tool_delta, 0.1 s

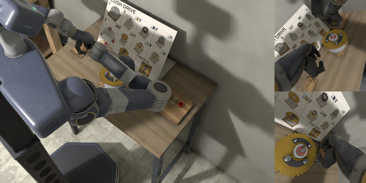R -60 1093 836, 7 99 -13, 83 2 56, 7, tips 17 31 106, 18 63 108, 7 43 74, -10 40 66, -22 40 59. L -245 1074 945, 1 99 -14, -98 -2 -21, 6, tips 18 -31 106, 18 -62 108, 6 -43 74, -10 -40 66, -21 -39 60. Base. Camera 1226, 0 83 56, 100 0 0

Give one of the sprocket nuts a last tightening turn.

R471526518503503515501t500500500i500500500m500500500r500500500l500500500 L535472510502489489501t500500500i500500500m500500500r500500500l500500500 B500500500
